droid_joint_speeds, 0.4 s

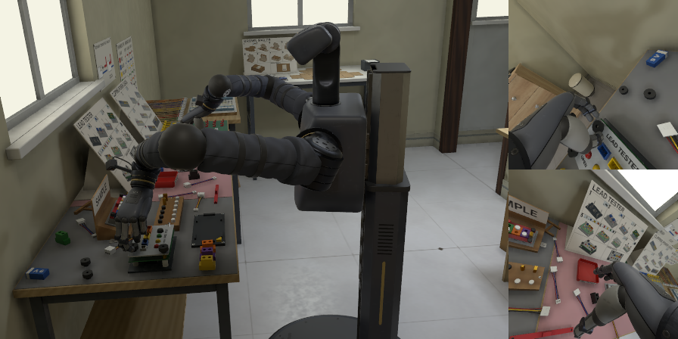R joints 100 57 -82 125 -112 95 -100, 489 -226 172, 0 0 -100, 97 -26 0, 96, tips 15 -12 123, 21 106 124, 4 106 125, -13 107 122, -28 104 102. L joints 114 38 -122 105 -98 99 -37, 519 276 73, 0 -1 -100, -14 -99 1, 27, tips 15 -26 124, 24 -68 125, 6 -68 126, -10 -40 66, -22 -39 59. Torso joints 532. Base. Camera 35 1300 659, 15 -92 -35, -99 -15 -4

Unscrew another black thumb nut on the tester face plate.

[0.00, 0.00, 0.00, 0.00, 0.00, 0.00, 0.00, 0.00, 0.000, 0.000, 0.000, 0.000, 0.000, 0.000, 0.000, 0.000, 0.000, 0.000, 0.000, 0.000, 0.000, 0.000, 0.000, 0.17, 0.66, -0.12, 0.63, -0.88, -0.94, -1.71, 0.77, -0.001, -0.006, 0.002, 0.000, 0.014, 0.000, 0.000, 0.015, 0.000, 0.000, 0.000, 0.000, 0.000, 0.000, 0.000, 0.000, 0.000, 0.000, 0.000]
